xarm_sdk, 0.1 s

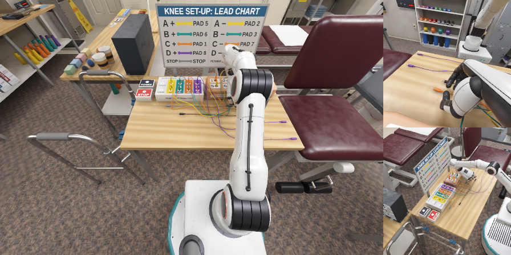R 601 -165 35, -5 -45 -89, -99 12 0, 2, tips 25 50 154, 25 84 157, 9 62 105, -14 57 94, -30 56 85. Base. Head 0 54. Camera 15 156 625, 58 0 -81, 0 -100 0
arm.set_servo_cartesian([601.3, -165.2, 34.9, -179.8, -26.7, -97.2])
arm.set_gripper_position(13)
arm.move_thumb(24.8, 49.7, 154.1)
arm.move_index(25.3, 84.4, 157.0)
arm.move_middle(9.2, 61.8, 105.1)
arm.move_ring(-14.1, 57.3, 94.2)
arm.move_little(-30.0, 55.9, 84.8)
base.move(0.0, 0.0, 0.0)
head.move(0.1, 54.5)

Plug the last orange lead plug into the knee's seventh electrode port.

arm.set_servo_cartesian([598.2, -172.9, 29.2, -179.8, -26.7, -97.2])
arm.set_gripper_position(11)
arm.move_index(25.1, 84.3, 156.9)
arm.move_middle(8.3, 61.5, 106.0)
arm.move_ring(-14.2, 57.1, 94.2)
arm.move_little(-30.3, 55.9, 84.4)
